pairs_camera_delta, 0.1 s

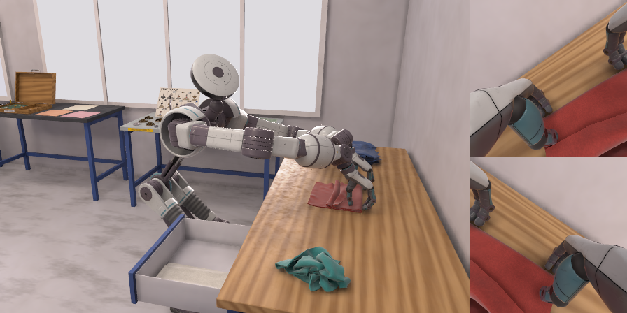R 560 215 1774, -7 94 33, 95 16 -26, 41, tips 21 27 153, 30 89 155, 6 89 154. L 629 147 1984, -6 94 33, -95 -15 26, 41, tips 21 -28 153, 30 -89 155, 6 -89 155. Base. Camera 1587, 0 -95 -31

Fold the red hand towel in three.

R: position x=+0 y=+4 z=+1 grip=+1 thumb thumb_x=+0 thumb_y=+0 thumb_z=+0 index index_x=+0 index_y=+0 index_z=+0 middle middle_x=+0 middle_y=+0 middle_z=+0 | L: position x=+0 y=+4 z=+1 grip=+1 thumb thumb_x=+0 thumb_y=+0 thumb_z=+0 index index_x=+0 index_y=+0 index_z=+0 middle middle_x=+0 middle_y=+0 middle_z=+0 | base forward=+0 left=+0 turn_left=+0.0
